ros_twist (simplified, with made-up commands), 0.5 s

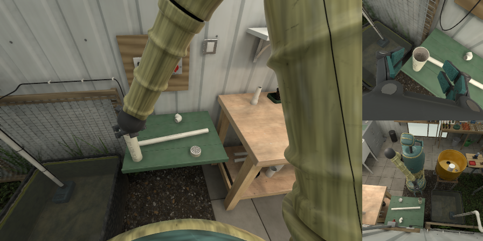R 638 149 1029, 62 27 -74, 35 -93 -4, 90. Base. Head -9 41. Camera 134 -13 1496, 74 -11 -66, -15 -99 0

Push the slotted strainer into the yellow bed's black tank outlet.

twist: {linear: {x: -0.047, y: -0.026, z: -0.193}, angular: {x: 0.09, y: -0.40, z: 0.23}}
gripper: {position: 0.090}
cmd_vel: {linear: {x: 0.000, y: 0.000}, angular: {z: 0.000}}
head: {pan: 0.00, tilt: 0.00}
